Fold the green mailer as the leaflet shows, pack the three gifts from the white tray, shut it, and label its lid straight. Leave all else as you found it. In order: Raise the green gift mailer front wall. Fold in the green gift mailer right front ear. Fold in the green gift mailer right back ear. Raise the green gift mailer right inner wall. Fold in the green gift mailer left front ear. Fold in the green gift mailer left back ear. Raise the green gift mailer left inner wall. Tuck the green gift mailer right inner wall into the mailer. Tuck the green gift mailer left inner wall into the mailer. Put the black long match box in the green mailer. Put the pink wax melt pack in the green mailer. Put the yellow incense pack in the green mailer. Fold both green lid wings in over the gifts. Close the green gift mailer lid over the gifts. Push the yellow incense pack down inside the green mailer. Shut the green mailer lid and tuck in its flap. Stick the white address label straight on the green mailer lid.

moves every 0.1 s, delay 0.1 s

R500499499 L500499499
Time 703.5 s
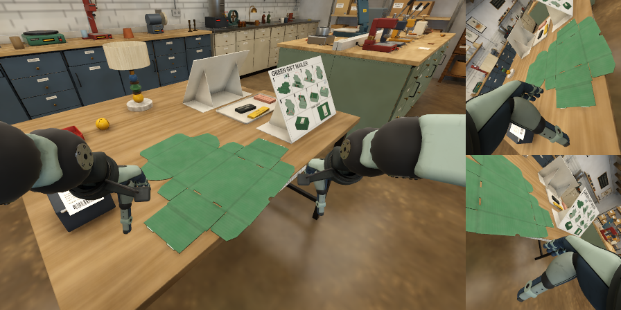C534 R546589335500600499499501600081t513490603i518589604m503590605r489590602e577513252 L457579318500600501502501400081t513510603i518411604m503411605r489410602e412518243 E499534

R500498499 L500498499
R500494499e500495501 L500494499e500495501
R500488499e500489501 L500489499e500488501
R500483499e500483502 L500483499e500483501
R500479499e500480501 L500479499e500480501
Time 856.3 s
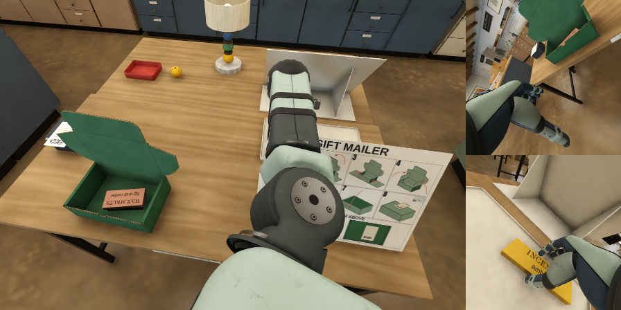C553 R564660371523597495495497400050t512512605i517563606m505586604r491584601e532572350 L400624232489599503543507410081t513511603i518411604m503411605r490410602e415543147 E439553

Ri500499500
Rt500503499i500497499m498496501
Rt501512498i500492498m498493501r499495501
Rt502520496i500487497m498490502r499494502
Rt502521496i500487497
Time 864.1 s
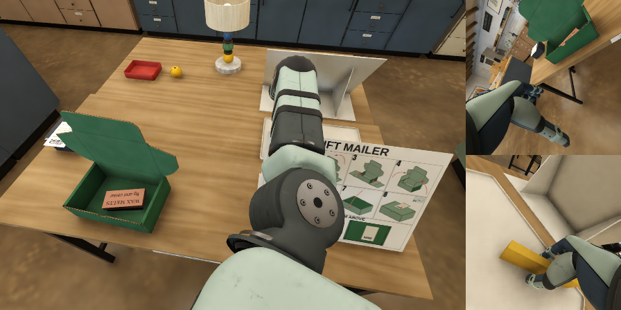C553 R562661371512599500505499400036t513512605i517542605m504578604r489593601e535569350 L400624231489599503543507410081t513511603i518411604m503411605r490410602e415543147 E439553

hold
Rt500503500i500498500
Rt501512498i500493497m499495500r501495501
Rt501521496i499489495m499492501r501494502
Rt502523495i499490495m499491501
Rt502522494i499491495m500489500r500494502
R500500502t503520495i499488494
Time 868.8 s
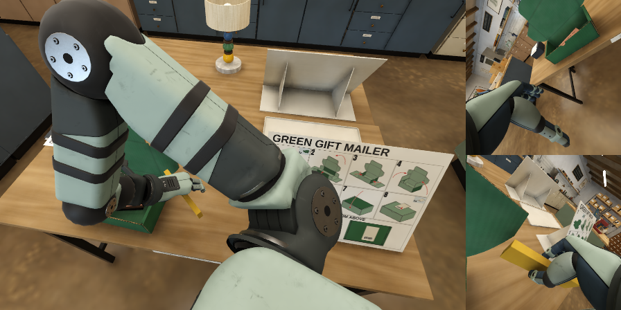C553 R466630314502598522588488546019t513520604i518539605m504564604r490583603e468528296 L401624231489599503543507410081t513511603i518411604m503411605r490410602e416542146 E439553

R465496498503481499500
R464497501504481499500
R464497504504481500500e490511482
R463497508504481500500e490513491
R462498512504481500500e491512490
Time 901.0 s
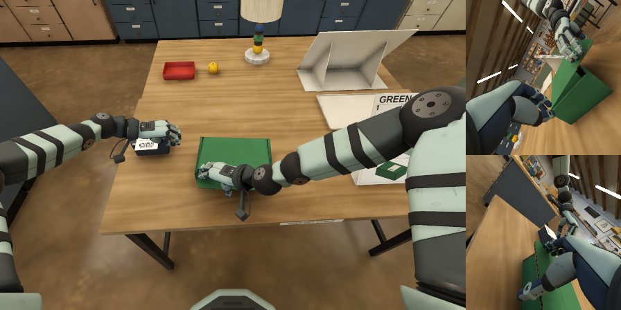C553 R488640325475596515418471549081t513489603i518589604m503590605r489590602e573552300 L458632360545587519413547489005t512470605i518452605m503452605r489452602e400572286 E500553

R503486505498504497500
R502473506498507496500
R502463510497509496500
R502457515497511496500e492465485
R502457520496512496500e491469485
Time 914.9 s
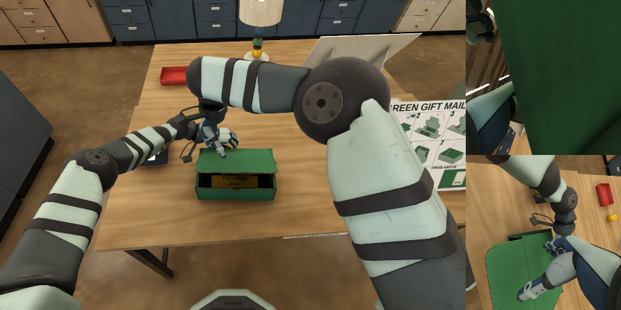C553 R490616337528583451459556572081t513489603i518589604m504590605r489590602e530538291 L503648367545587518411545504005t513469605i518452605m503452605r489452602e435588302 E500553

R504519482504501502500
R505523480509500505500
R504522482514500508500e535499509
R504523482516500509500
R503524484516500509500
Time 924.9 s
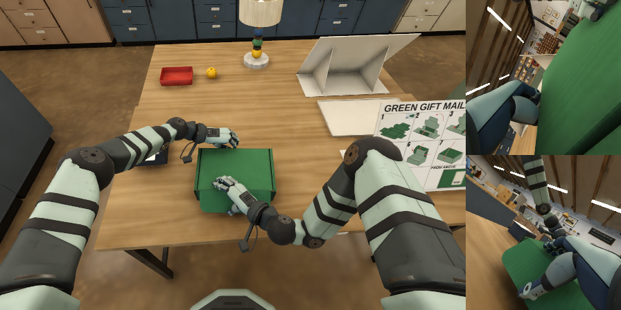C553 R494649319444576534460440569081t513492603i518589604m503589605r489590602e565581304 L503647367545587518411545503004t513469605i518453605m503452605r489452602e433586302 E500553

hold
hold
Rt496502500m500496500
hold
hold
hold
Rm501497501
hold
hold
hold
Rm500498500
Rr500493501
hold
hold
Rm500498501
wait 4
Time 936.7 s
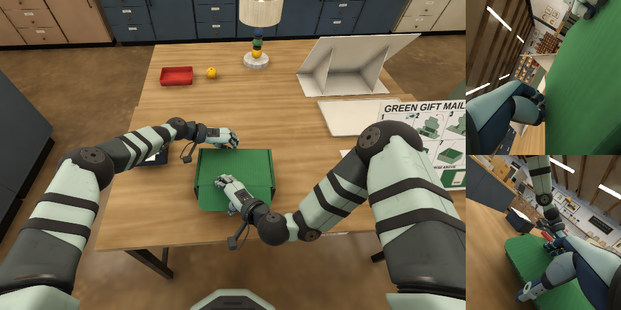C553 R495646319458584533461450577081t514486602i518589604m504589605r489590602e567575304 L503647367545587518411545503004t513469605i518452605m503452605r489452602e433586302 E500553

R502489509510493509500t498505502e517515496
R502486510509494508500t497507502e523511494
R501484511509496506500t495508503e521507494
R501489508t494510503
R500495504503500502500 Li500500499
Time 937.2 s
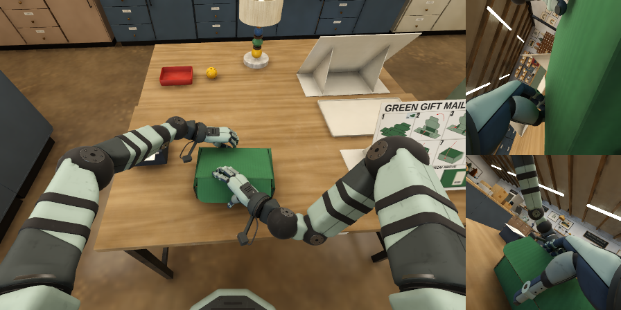C553 R494639323444573540462434565081t516486602i518589604m503589605r489590602e576580302 L502647367545587518411545503004t512469605i517453605m503452605r489452602e433586302 E500553

Rt494508502
Rt494507502 Lt501500499i500499500
hold
R501499501
Lt501501500
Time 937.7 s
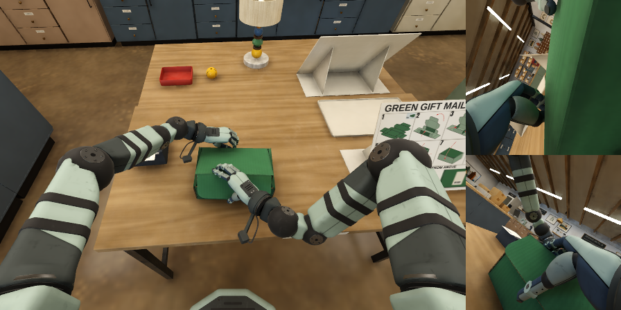C553 R494639324444572541463433564081t513489603i518590604m503590605r489590602e576580302 L503647367545587518411545503003t512468604i517453605m503452605r489452602e433586302 E500553

Li501498501
R500498501
R500494504502500500500i500498500m501499500e507498498 L500500495t501502501
R501490507503501500500e511497497 L500501494
R501488509503502499500e508495498 L500502493
R501488510503502499500 L500502492
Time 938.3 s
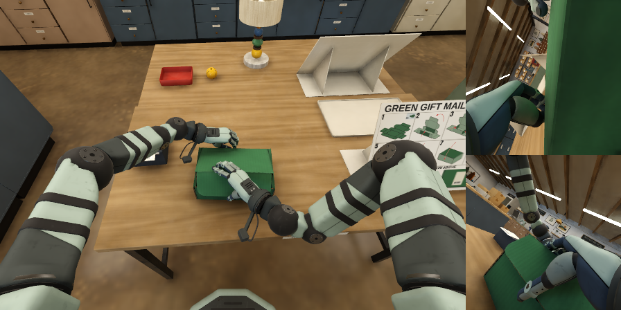C553 R494636325444571543463432563081t512489603i518589604m504589605r489590602e579580301 L502647367545587519411545503005t512469604i518452605m503452605r489452602e432586302 E500553

R501492508
R501497504i499500500m499500500 Lt502501501
Rt496507502
Ri499500500
hold
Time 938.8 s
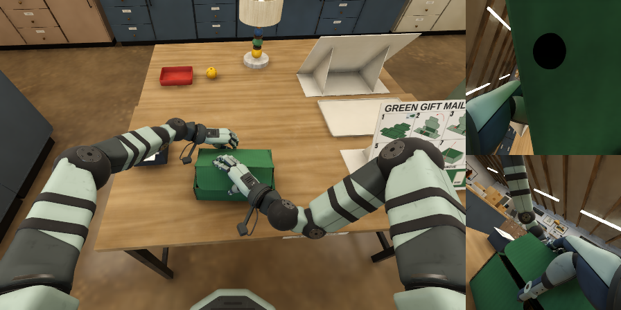C553 R495634327445570545464431563081t512489603i518589604m503589605r489590602e579578301 L502647366545587519411545503005t512470605i518452606m503452605r489452602e432585302 E500553

Lt502500500
Rt497506501 Li501500500
R501497504502500500500 L500502496
R501493508503501500500t498505501i499498501 Lt502500500
R501493512502502498500
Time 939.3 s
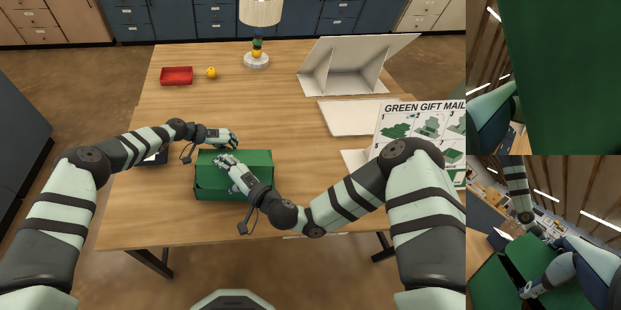C553 R495633329445569547464430561081t512491604i517590604m503589605r489590602e579578301 L502647366545587519411545503005t513469605i518451606m503452605r489452602e432586302 E500553

R500497514501501497500t497504501i500497501 Li500501499
R500500511501501497500t497503501
hold
hold
hold
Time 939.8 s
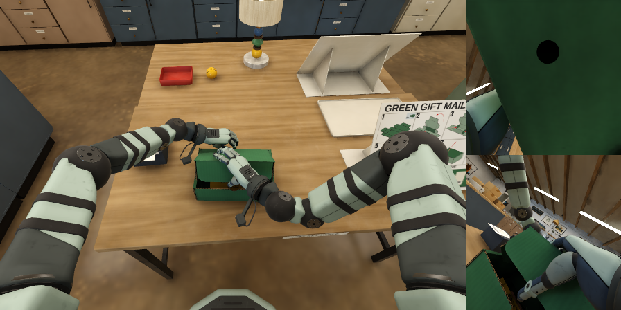C553 R495633333448571548463431562081t512490603i517588605m503589605r489590602e578575301 L502647366545587518411545503004t513469605i518452605m503452605r489452602e432586301 E500553

R500499501499500499500t498504501i501500500 Li500500501
R498501502495500496500
R496504504490500493500
R496505505487501491500 Lt501501500i500501500
R497505505487501490500
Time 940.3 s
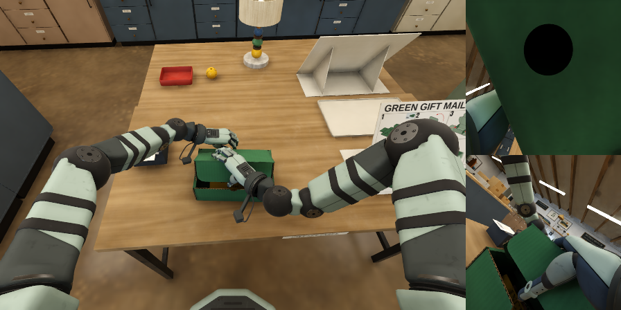C553 R494634334453578541459440568081t512490603i518589604m503589605r489590602e577568301 L502647366545587518411545503005t513469605i518452606m503452605r489452602e432585302 E500553

R497505505487501489500i499499500 L500502497500501500500
R497506505487502489500i499497501 L500501498
R498507504489502489500t499504501 L501501499500501500500i500501499
R498508502490500489500t500504501i500493503 L501501499500501500500
R498507500492499489500t499505501i500492503m501498501 L500501500500501500500
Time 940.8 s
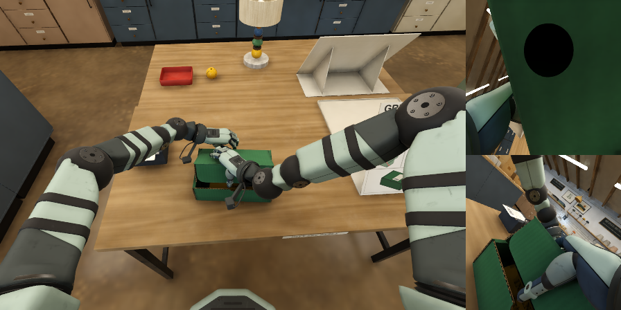C553 R493638336469592524452463579081t512489603i517593602m503591604r489590602e572553301 L503647366545587518411545504005t513470605i517453605m503452605r489452602e433586302 E500553

R498506498493499489500t499505501 L500500500500501500500
R497505496493499489500i501494502 Lt500500499
R498504496494499490500t498505501 L501499499
R499503497496499493500m501499501 Lt499499500i501499501
Rt497506502
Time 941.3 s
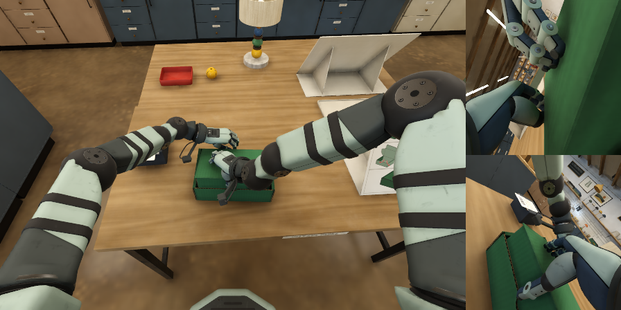C553 R492640334485598513445481582081t514491603i517589604m503590605r489590602e562546300 L503648366546587517411545505004t513470604i518453605m503452605r489452602e434587302 E500553

Ri502495501
Rm500498500
R499501499t497506501 Li500499500
R498501497498499498500i502494502m500497501
R498500490494497494500t497506501i501492502m500496501
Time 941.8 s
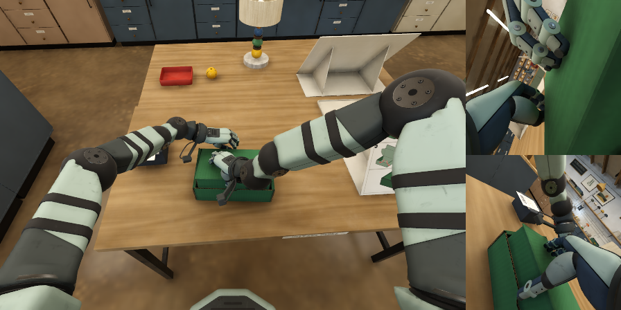C553 R492641334486598513445481582081t513491604i517590603m503591605r489590602e562546300 L503648366546587517411545505004t513469604i518452605m503452605r489452602e434587302 E500553

R498501482490496489500t497505501i501490503m501496501e487491497
R500503481489497489500t498502500i501491502
R501506484490499492500t501496499i500492502m501500500
R501508490491500494500t502494499m500501500 Li499501500
R500507495493500495500i500499501
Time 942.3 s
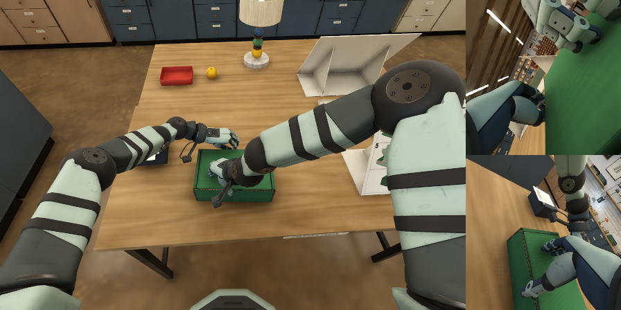C553 R492643326501600495441504581079t511492604i518578607m504590605r489590602e555543299 L503647366546587517411545505004t513469604i518452606m503452605r489452602e434587302 E500553

Ri500509499
Ri500511498
Ri499508498m500498501
hold
R502501499t500501500i500498500m500496500r500498500 L500496500t500502500i500498500m500498500r500498500
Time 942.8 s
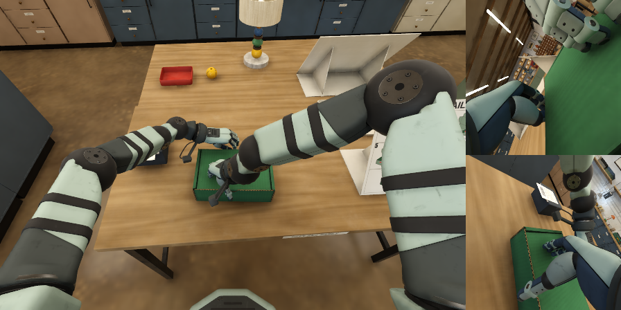C553 R492643326503600494441507581081t512490603i518588605m503591605r489590602e554542299 L503648366546587517411545505004t513469604i517453606m503452605r489452602e434587302 E500553

R503490499t500505501i500494500m500493500r500495500 L500482501t500506500i500494500m500495500r500494500
R507477499499500500500t500508501i500492500m500490500r500492500 L499468503500499499500t500509500i500491500m500491500r500492500
R516466502504498503500t500510501i500491500m500490501r500490500 L494459504500495498500t500509500i500491500m500491500r500491500
R526466506508496506500t500511500i500491499m500489500r500489500 L487459504499490497500
R533477509511495508500t500511500i500490500m500489500r500489500 L483469503499486496500e469483491
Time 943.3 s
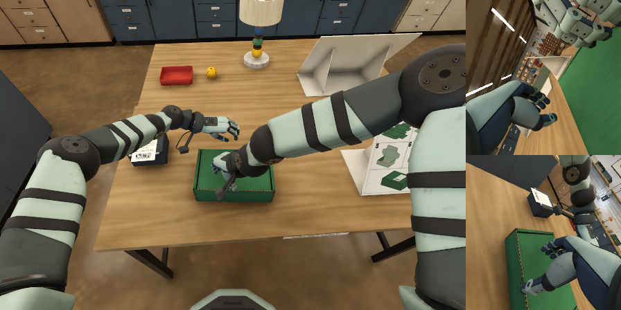C553 R497633326501600497439503580066t513500605i518577606m503580605r489579602e560536295 L501634368546587519412547501022t513478604i517443605m503443605r489443602e430579302 E500553

R536488512513495510500t500511500i500490500m500489500r500489500 L480479503499484494500
R536496514514494511500t500511500i500490500m500489500r500490500 L479487501499483494500
R535499514513494512500t500511500m500489500r500489500e565532485 L478489501499483494500
R536499513513494512500t500509500i500495500m500495500r500495500 L479490500500483494500
R536500512513494512500t500503500i500496500m500495500r500495500 L479492500501483494500
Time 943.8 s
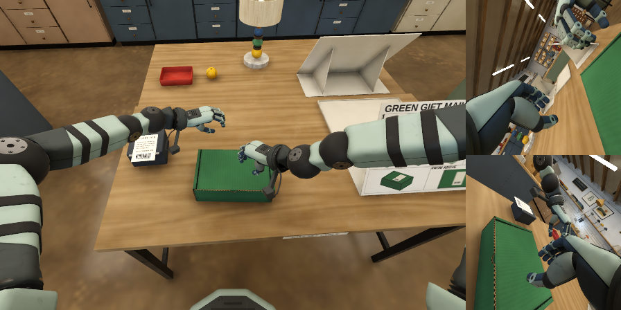C553 R516628335478595521434470569032t512517605i517562605m503562605r489562603e596546286 L489625370547582533422556472026t512480604i517442606m503442605r489441602e410572294 E500553

R535501513514494513500t500499500i500499500m500499500 L480493500501483494500
R534502514513494513500t501509498i500494499m500496499 L480495501501483494500
R535502515513494513500t500502500i500499500m500499500 L480496502502483495500
R532501513512494512500t500507499i500496500m500498500 L480497502502483495500
R520500507507496507500t500497501i500502501m500500501 L481498501503484495500
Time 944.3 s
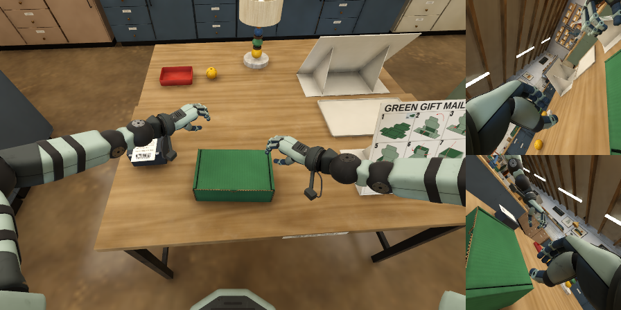C553 R534628344455581538438441552023t513522604i517557605m503558605r489559602e613563276 L478622372542576549441564451026t512480604i517442606m503441605r489441602e400574287 E500553

Ri500501500 L482498501503484495500
R499499499m500501500 L482498501504483495500
L482499502504483495500
L483500502504483495500
L484500502504483496500e499515497
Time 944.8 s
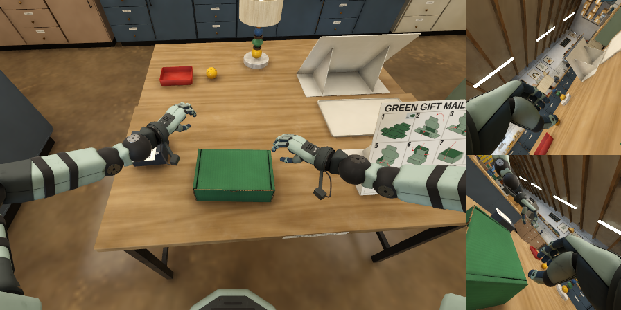C553 R536628344452579539439439550026t513520605i518558605m503559605r489559602e614564276 L469621374533569564462572442026t512480604i517442606m503441605r489441602e397577284 E500553

L483500502505483497500
L483500502506483497500
L483500502506483497500
L485500502505484497500
L491500501503490499500
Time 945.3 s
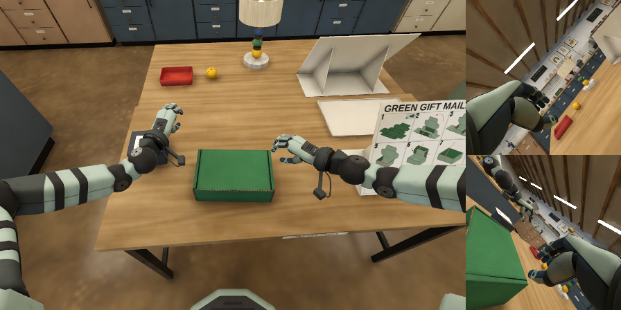C553 R536629344452579539439439550026t513520605i518558605m503559605r489559602e614564276 L459622376515562577486579440026t512480604i517442606m503441605r489441602e398584283 E500553

hold
hold
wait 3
R500498500
hold
hold
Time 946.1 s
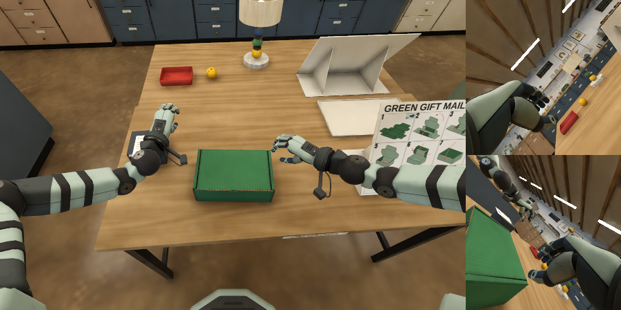C553 R535628344452579539439439550026t513520605i518558605m503559605r489559602e614564276 L458622377511560579490580441026t512480604i517442606m503441605r489441602e399586284 E500553

hold
B495501503
B483504509
B467508516
B455511523
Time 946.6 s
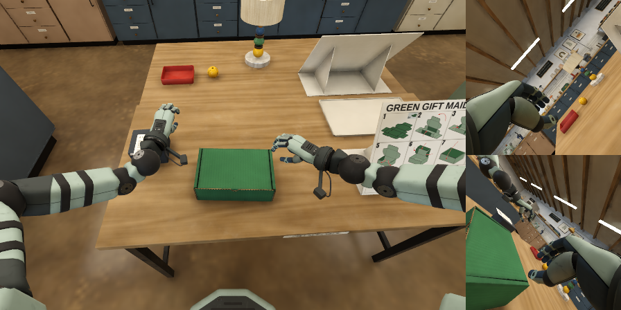C553 R535629343452579538439439550026t513520605i518558605m503559605r489559602e612564271 L458622375511561579490579440026t512480604i517442606m503441605r489441602e397586278 E500553

B449511526
R498498497 B451511525
B460509520
B475506513
hold
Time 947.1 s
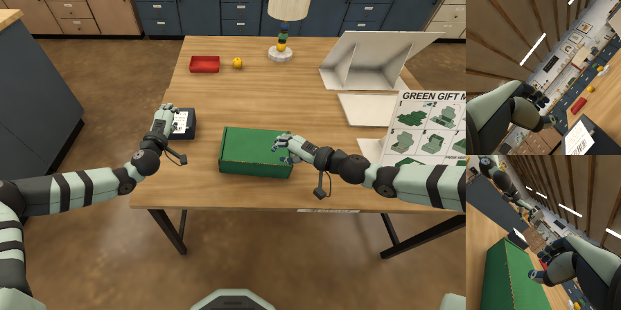C552 R536627345453579539439439550026t513520605i518558605m503559605r489559602e614564279 L458621378511560580490580441026t512480604i517442606m503441605r489441602e400587286 E500553

hold
hold
hold
hold
hold
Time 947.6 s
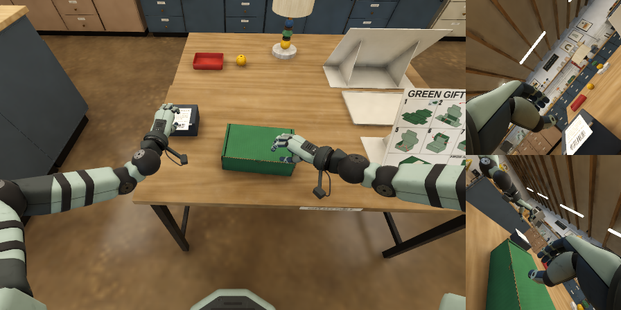C553 R535629344452579538439439550026t513520605i518558605m503559605r489559602e613564275 L458622376511561579490580440026t512480604i517442606m503441605r489441602e399586283 E500553

hold
hold
hold
hold
L497522501502496499500
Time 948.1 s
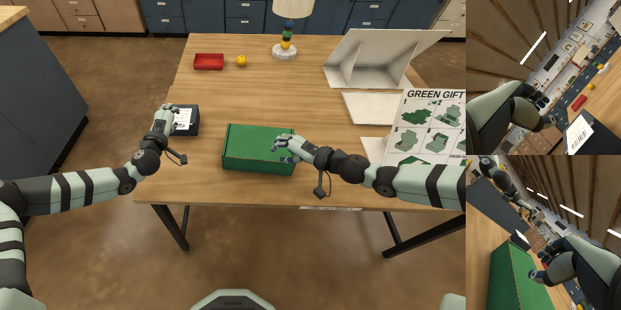C553 R535628344452579539439439550026t513520605i518558605m503559605r489559602e613564276 L458622377511560579490580441026t512480604i517442606m503441605r489441602e399586284 E500553

L493544504503492499500
L493554509503491499500
L494546514504491499500
L496530517
L498513520501497500500e520516504
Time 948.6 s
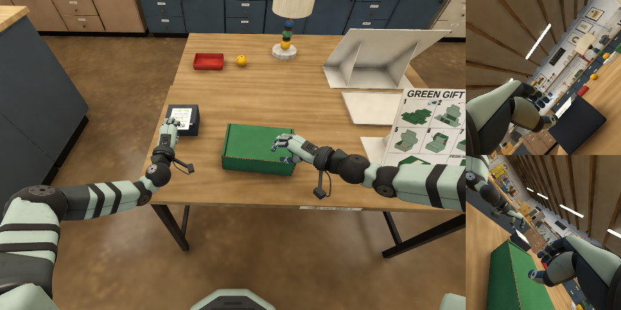C553 R535628344453579539439439550026t513520605i518558605m503559605r489559602e613564276 L455643382502556583499583444026t512480604i517442606m503441605r489441602e414602288 E500553

L498503519
L499501513
L499498507
hold
hold
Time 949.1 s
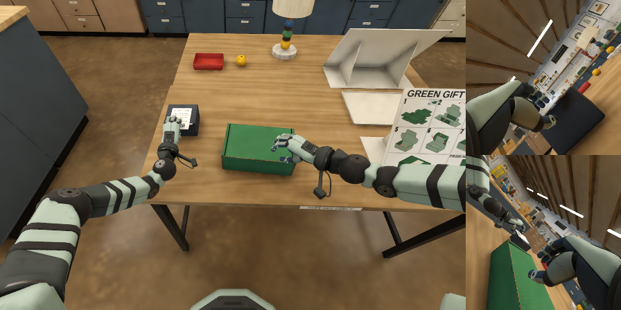C553 R535628344452579539439439550026t513520605i518558605m503559605r489559602e613564276 L454645390500556583500583444026t512480604i517442606m503441605r489441602e417604290 E500553

Lt500497500i500502500m500502500r500503500
Lt500494500i500506500m500505500r500506500
hold
Lt500495500i500506500m500505500r500506500
Lt500496500i500506500m500505500r500506500
Lt500496500i500506500m500505500r500506500
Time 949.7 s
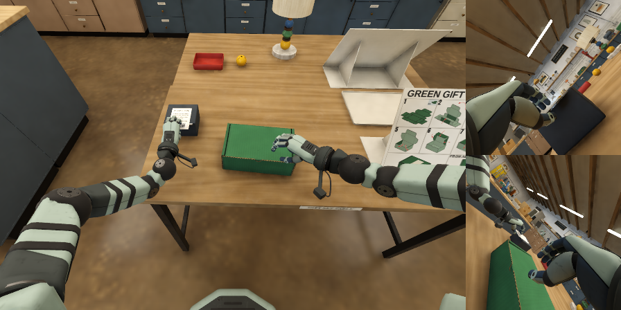C553 R535628344452579539439439550026t513520605i518558605m503559605r489559602e613564276 L454645390500556583500583444013t513473604i517448606m503447605r489448603e417604290 E500553

Lt500496500i500506500m500505500r500506500
Lt500496500i500507500m500505500r500506500
Lt500495500m500505500r500505499
Lt500495500i500502499m500505500
L500500500t500497499i500505499m500501500r500503500
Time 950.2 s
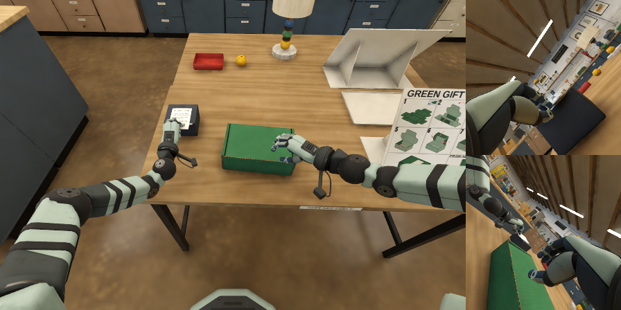C553 R535628344452579539439439550026t513520605i518558605m503559605r489559602e613564276 L454644390500556583500583444003t513470605i517454606m503454606r489456603e417604290 E500553

Lt501494498i500506498m500501499r501504500
L500500500r501501500
L500496499i500504499r501501499
L500492499
L500486499
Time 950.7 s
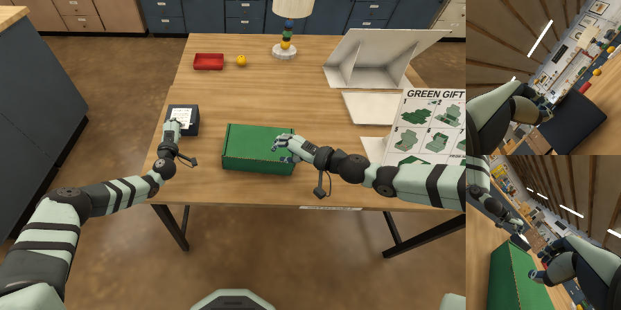C553 R535628344452579539439439550026t513520605i518558605m503559605r489559602e613564276 L454644390500556583500583444001t513469605i518456606m503455605r490458602e417604290 E500553

L501481499t500497499
L500475498i499503499
L500471498
L500470499
L500470500
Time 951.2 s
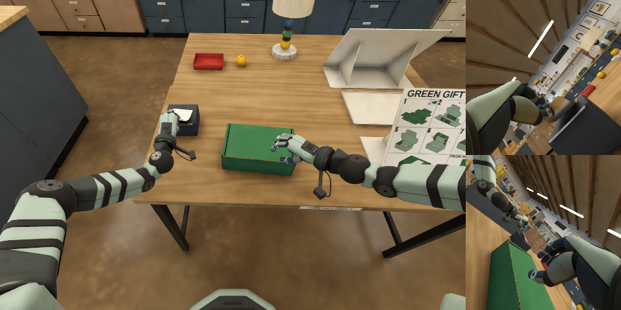C553 R535628344452579539439439550026t513520605i518558605m503559605r489559602e614564276 L454633390500556583500583444000t513467604i517457606m503455605r490459602e412597290 E500553

L499470500e490487498
L500470499
L499470498
L500471499
L500482499
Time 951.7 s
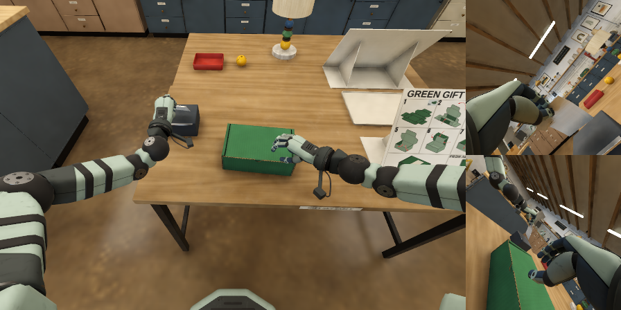C553 R535628344452579539439439550026t513520605i518558605m503559605r489559602e614564276 L454618390500556583500583444000t513467604i517457606m503455605r490459602e406589289 E500553

hold
hold
hold
hold
R504500510 L517500494
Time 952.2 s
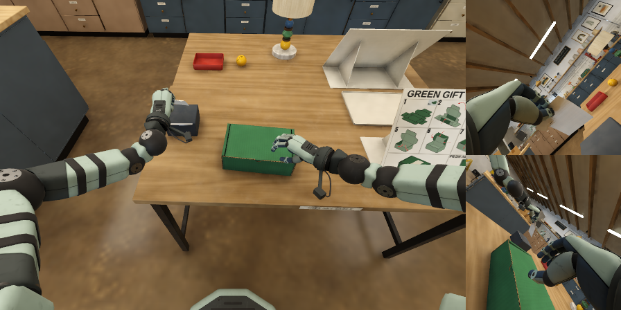C553 R535628344452579539439439550026t513520605i518558605m503559605r489559602e613564276 L454614390500556583500583444000t513467604i517457606m503455605r490459602e405586289 E500553

R509501522 L534500489500501499500
R512502528 L542500487e520507511
R513501529 L541500488500501500500e522508511
R512501529 L541501487500501500500e525508512
R512501529 L540500486500501500500
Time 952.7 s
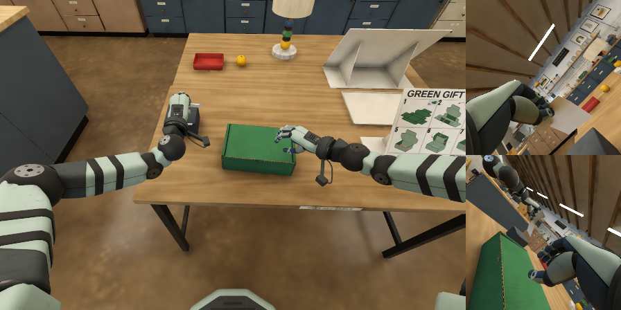C553 R540629355452579538439439550026t513520605i518558605m503559605r489559602e610565280 L470614385502556583499583444000t513467604i517457606m503455605r490459602e412588293 E500553

R512501529 L540501486500502500500
R512501529 L541500487
R511501528501500500500 L541500487e532506509
R509501525 L540500487500501499500
R505501515 L540500486
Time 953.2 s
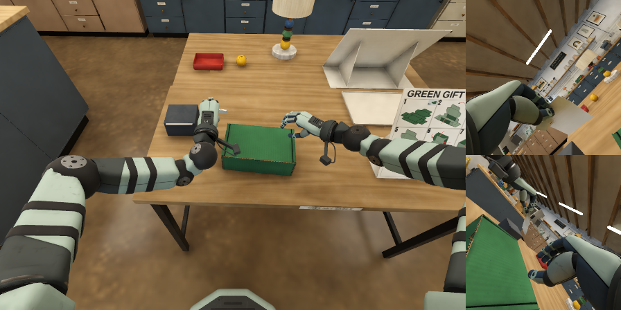C553 R547631373452579539439438549026t513520605i518558605m503559605r489559602e602572288 L494614378504556583498583444000t513467604i517457606m503455605r490459602e431590300 E500553

R501499504 L539500486500501500500
L540500486500502500500
L539500486e533507501
L540500486500501500500e535509499
L540500487500502500500e534507498
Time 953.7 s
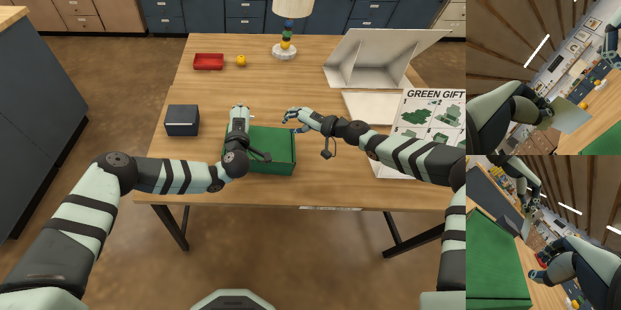C553 R548631375452579539439438549026t513520605i518558605m503559605r489559602e601573289 L516615371506557582497582444000t513467604i517457606m503455605r490459602e449592302 E500553

L538498488501504500500e528506496
L532497490501505501500
L518498494
L505498497
hold
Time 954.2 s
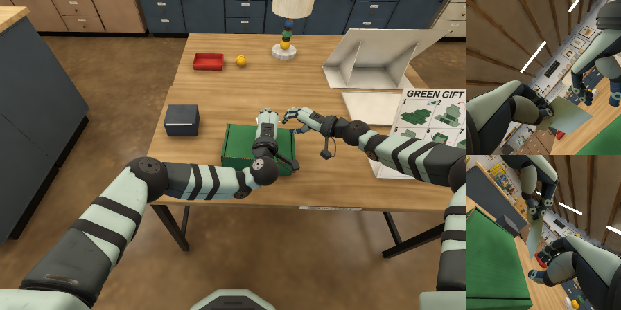C553 R547631375452579539439438549026t513520605i518558605m503559605r489559602e601573289 L531615367510556582493583444000t513467604i517457606m503455605r490459602e458593301 E500553

hold
hold
hold
L498499498
hold
L498499498
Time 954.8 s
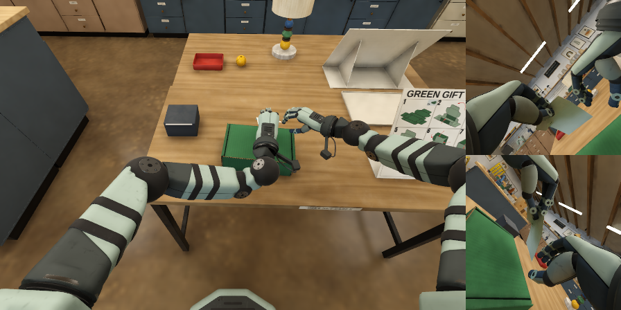C553 R548631375452579539439438549026t513520605i518558605m503559605r489559602e601573289 L531615367510556582493583444000t513467604i517457606m503455605r490459602e458593301 E500553

hold
hold
L500507497
L501515497
L502519496
L502517496
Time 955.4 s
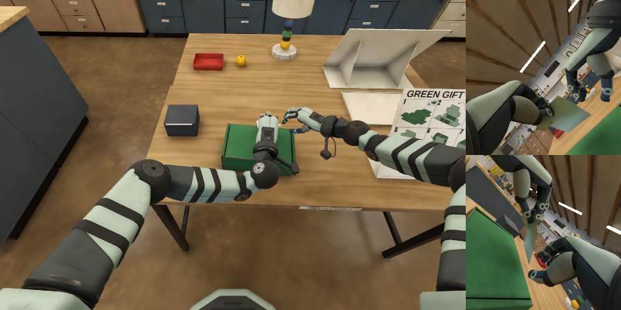C553 R548631375452579539439438549026t513520605i518558605m503559605r489559602e601573289 L532620366510556582493583444000t513467604i517457606m503455605r490459602e460596300 E500553

L501515497500501500500
L499511497
L498511493
L498512489e504510496
L498513488
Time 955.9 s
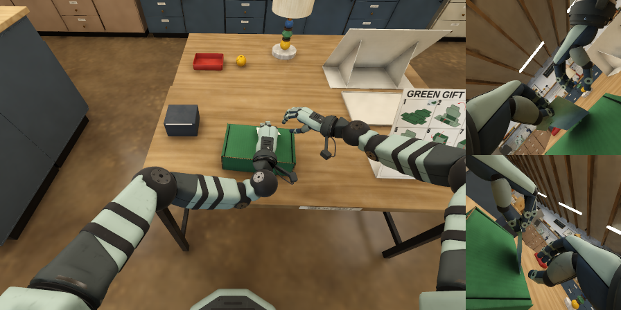C553 R548631375452579539439438549026t513520605i518558605m503559605r489559602e601573289 L532627364511556582493583444000t513467604i517457606m503455605r490459602e462599298 E500553

L498514489
L497515490
L498516490
L498516492
L498515493
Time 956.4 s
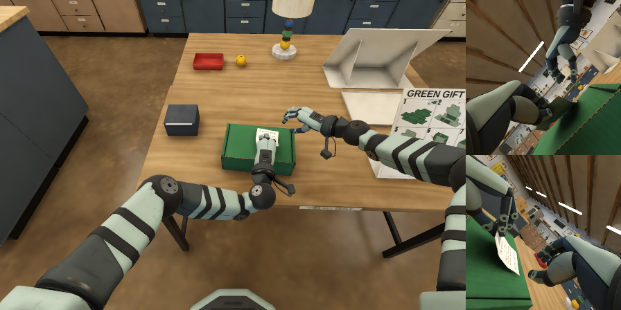C553 R548631375452579539439438549026t513520605i518558605m503559605r489559602e601573289 L532636359511556582493583444000t513467604i517457606m503455605r490459602e464604296 E500553

L498509496
hold
hold
hold
L500498498500498500500
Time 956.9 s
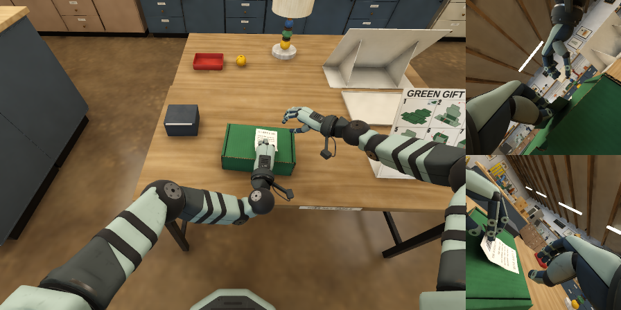C553 R548631375452579539439438549026t513520605i518558605m503559605r489559602e601573289 L531638359511556582493583444000t513467604i517457606m503455605r490459602e465605295 E500553

L501498497500496500500
L502498497500495500500
L502498498500495500500
L502498498501495500500
L501498497501495500500
